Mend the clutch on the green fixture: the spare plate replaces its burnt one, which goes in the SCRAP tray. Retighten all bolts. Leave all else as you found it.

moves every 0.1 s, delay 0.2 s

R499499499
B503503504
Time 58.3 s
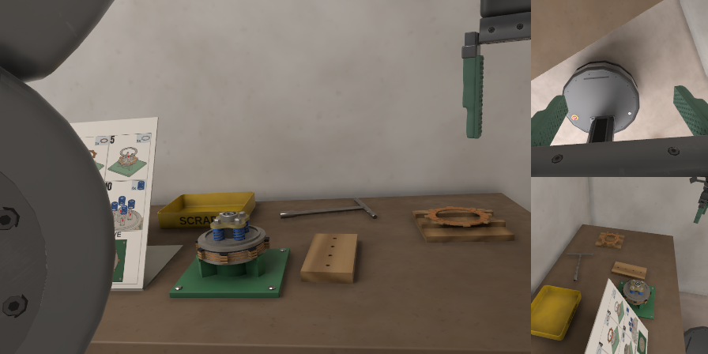C512 R562521343500600500583500444110e495411305

B509511516
B517522531
B525533545
B530542556
B534547564
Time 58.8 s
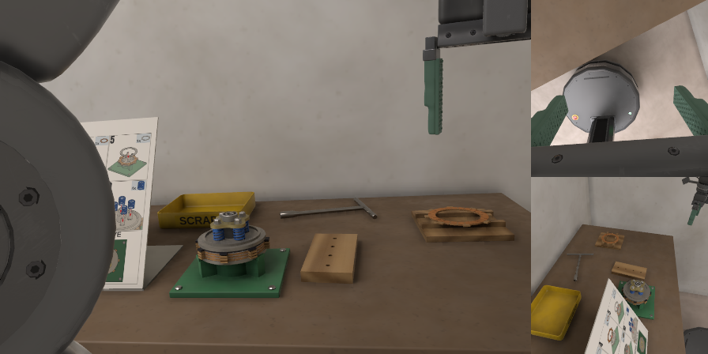C512 R552521362500600500587500452110e488411318

B535549567
B535549566
B533545562
B528539554
B522530542
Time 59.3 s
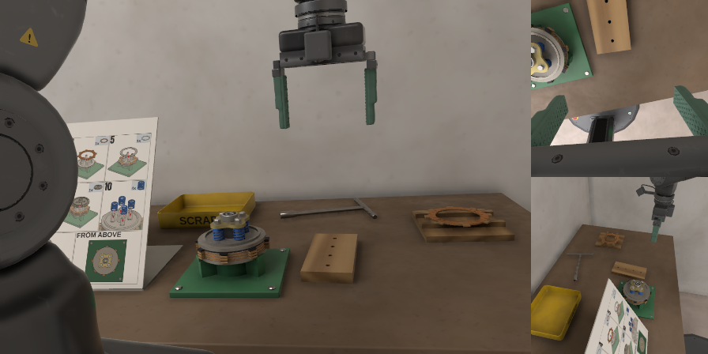C512 R510521415500600500597500476110e462411353

B515520527
R502500498 B507508512
hold
hold
hold
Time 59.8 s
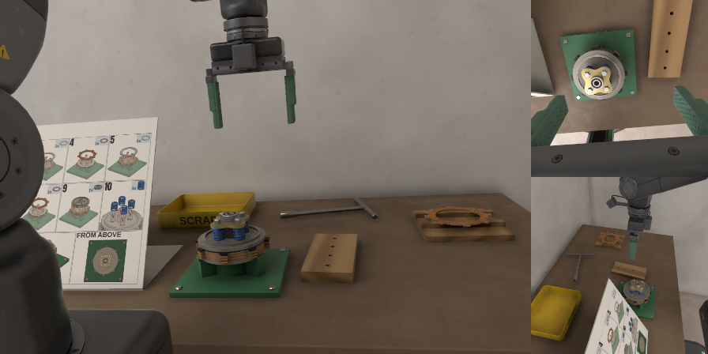C512 R497521426500600500599500483110e451411364

hold
hold
hold
R496506496
R491515492500500500460
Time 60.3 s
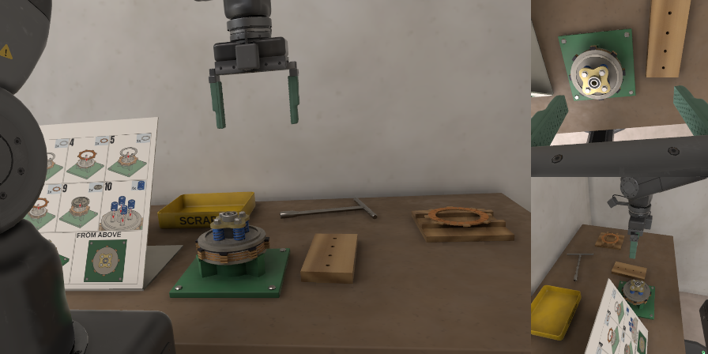C512 R497521426500600500599500483110e451411364

R484528486500499500460
R479538481500499500460
R478540480
R480536481501499500460
R485526486501499500460
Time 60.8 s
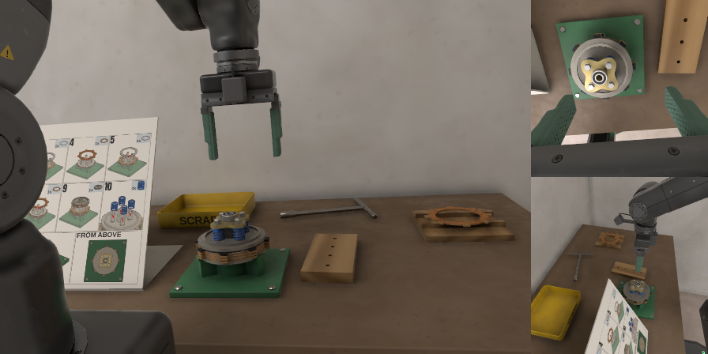C512 R489537418500600500599500484070e451412366

R491515491500500500463
R496507496
hold
hold
hold
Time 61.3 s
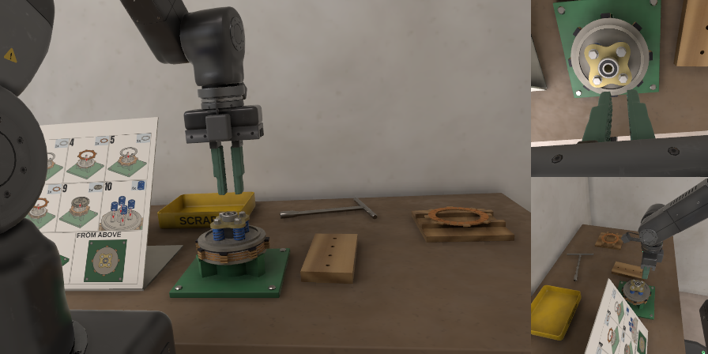C512 R485545414500600500599500484015e451413369

hold
hold
R499499499
hold
R499499499
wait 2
R501503499500493500500
R502508499500486500500
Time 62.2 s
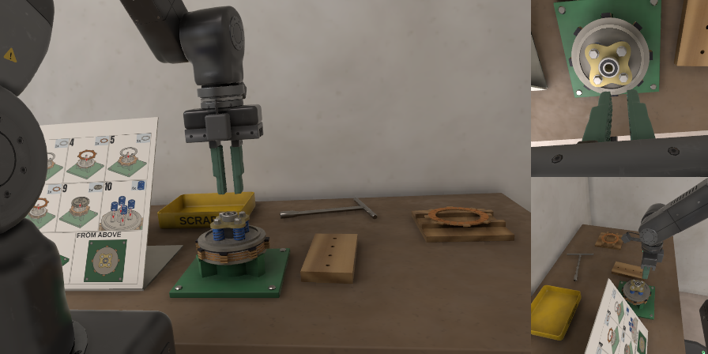C512 R485545414500600500599500484015e451413369

R503512498500479500500
R503515498500475500500
R503516498500474500500
R503515498500477500500
R502514498500486500500
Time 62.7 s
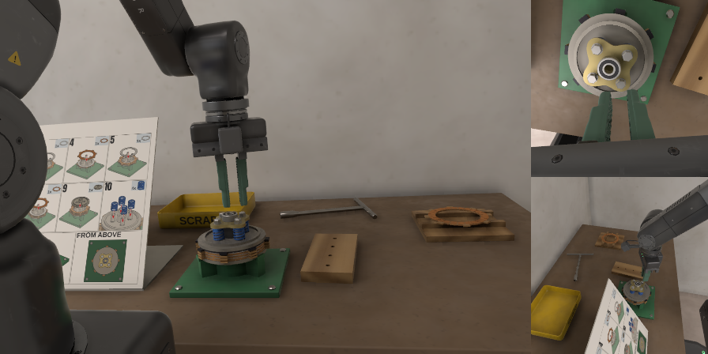C512 R487552413500600500597500523015e454416375

R500512498500495500485
R499507499
hold
hold
hold
